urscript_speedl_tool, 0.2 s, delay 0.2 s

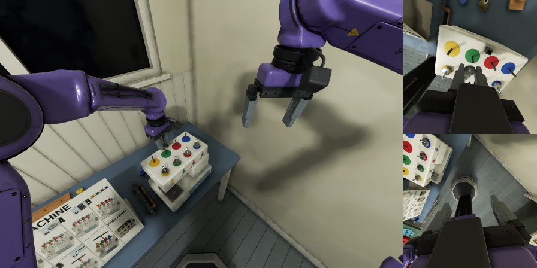R 160 199 261, 0 100 0, 100 0 3, 94. L -165 431 396, -1 100 0, 53 0 85, 26. Base. Camera 1466, 0 68 73, 100 0 0

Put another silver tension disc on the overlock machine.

speedl(in_tool([0.000, 0.002, 0.000, 0.00, 0.00, 0.00]), a=5) # right
rq_move(0) # right
speedl(in_tool([-0.087, 0.090, 0.044, 0.00, -0.02, 0.22]), a=5) # left
rq_move(255) # left
set_base([0.000, 0.000, 0.00])
